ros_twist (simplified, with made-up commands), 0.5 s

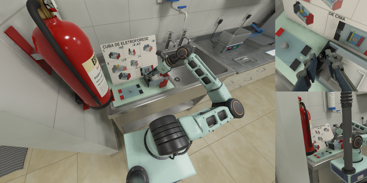R 458 -83 94, 34 48 -81, 82 -58 0, 24. Base. Camera -9 118 583, 57 -14 -81, -24 -97 0

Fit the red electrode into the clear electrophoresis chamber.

twist: {linear: {x: -0.013, y: -0.021, z: 0.060}, angular: {x: -0.01, y: -0.02, z: -0.08}}
gripper: {position: 0.036}
cmd_vel: {linear: {x: 0.000, y: 0.000}, angular: {z: 0.000}}
